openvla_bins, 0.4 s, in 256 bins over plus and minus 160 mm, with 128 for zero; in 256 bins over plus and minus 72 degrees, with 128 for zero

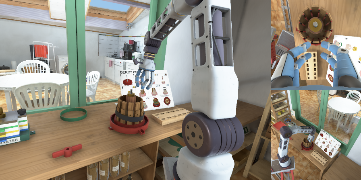R 42 -24 858, -19 96 20, -54 -28 80, 27, tips 18 -22 147, 18 22 147, -18 22 147, -18 -21 147. Camera 437, 7 -96 -28

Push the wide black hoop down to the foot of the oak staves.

54 132 80 139 134 112 56 128 128 128 128 128 128 128 128 128 128 128 128
